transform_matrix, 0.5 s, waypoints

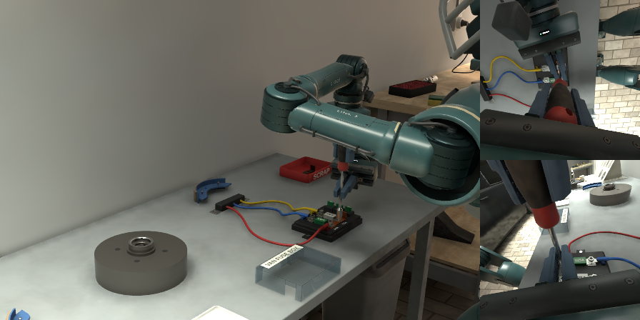R 376 4 102, -18 94 -30, 98 19 0, 7. L 376 2 197, 0 0 -100, -95 31 0, 34. Base. Camera -339 1278 652, 60 -74 -31, -77 -64 2
right matrix: -0.057 0.983 -0.176 0.376 0.292 0.185 0.938 0.004 0.955 0.003 -0.298 0.102; gripper: 0.007
left matrix: -0.307 -0.952 0.004 0.376 -0.952 0.307 -0.005 0.002 0.003 -0.005 -1.000 0.197; gripper: 0.034
base: 0.000 0.000 0.000

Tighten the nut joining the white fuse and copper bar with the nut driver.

right matrix: -0.058 0.984 -0.166 0.376 0.285 0.176 0.942 0.003 0.957 0.007 -0.291 0.102
left matrix: -0.991 -0.133 -0.002 0.378 -0.133 0.991 -0.004 0.001 0.003 -0.003 -1.000 0.198; gripper: 0.000
